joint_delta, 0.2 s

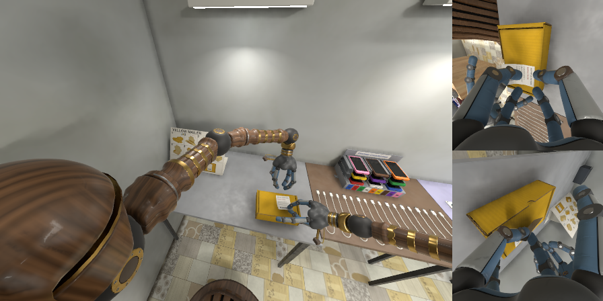R joints 54 88 -135 108 8 11 77, 605 -114 928, 21 79 -58, 51 42 75, 0, tips 0 -8 178, 120 0 175, 0 8 179, -120 0 175. L joints 9 77 -95 53 106 -92 -76, 703 -33 975, -45 -12 -88, 42 85 -33, 40, tips 0 30 179, 29 0 179, 0 -30 179, -29 0 179. Torso joints 449. Base. Head 25 42. Camera 115 33 1700, 67 31 -67, 42 -91 0

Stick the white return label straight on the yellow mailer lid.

R500501500501500500500501t500504497i500500500m499493496r501500501 L498481486539493534535499t500500500i500500500m500500500r500500500 B500500500
